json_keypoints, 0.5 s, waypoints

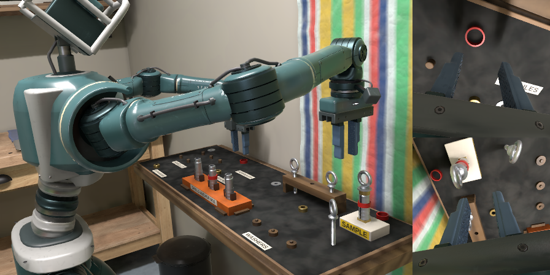R 509 -400 202, -1 0 -100, -100 1 1, 30. L 585 146 69, 0 -1 -100, 8 -100 1, 46. Base. Camera -151 -1025 484, 44 86 -25, 88 -48 -8
{"right": {"points": [509.5, -400.4, 321.9, 533.7, -400.6, 201.8, 483.9, -400.2, 202.1]}, "left": {"points": [585.4, 147.1, 189.0, 587.8, 113.4, 69.2, 582.2, 179.5, 68.9]}, "base": [0.0, 0.0, 0.000]}

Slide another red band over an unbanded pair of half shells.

{"right": {"points": [509.4, -400.4, 322.0, 533.5, -400.5, 201.9, 483.7, -400.1, 202.2]}, "left": {"points": [602.4, 161.1, 169.1, 603.4, 128.3, 49.0, 603.6, 194.5, 49.2]}, "base": [-0.2, 0.2, 0.000]}
